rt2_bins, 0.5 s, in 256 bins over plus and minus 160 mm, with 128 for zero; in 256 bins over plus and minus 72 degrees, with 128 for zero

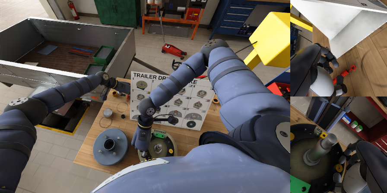R 205 -55 933, 0 0 -100, -85 53 0, 14, tips 17 27 107, 17 65 108, 6 45 63, -10 43 56, -22 42 51. L 554 -45 885, 19 -7 -98, 38 93 0, 9, tips 17 -29 107, 18 -65 108, 6 -43 74, -10 -40 66, -22 -39 60. Base. Head -19 56. Camera 117 -23 1498, 53 -18 -83, -33 -95 0

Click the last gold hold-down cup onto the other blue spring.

0 128 128 137 128 128 128 247 129 133 128 129 121 128 128 126 138 128 127 135 129 126 135 128 128 128 128 128 128 229 128 128 128 128 128 128 128 128 128 128 128 128 128 128 128 128 128 128 128 128
